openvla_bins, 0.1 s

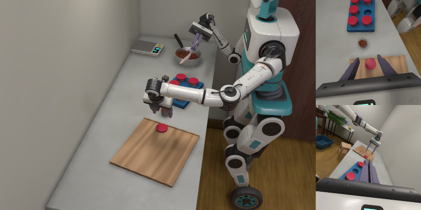R 199 -318 1770, -34 76 -56, -89 -46 -8, 3. L 23 37 1530, 15 42 90, 93 25 -27, 70. Base. Camera 1091, 1 -78 -63

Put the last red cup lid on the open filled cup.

128 128 128 128 128 128 0 128 132 129 128 128 130 145 128 128 128
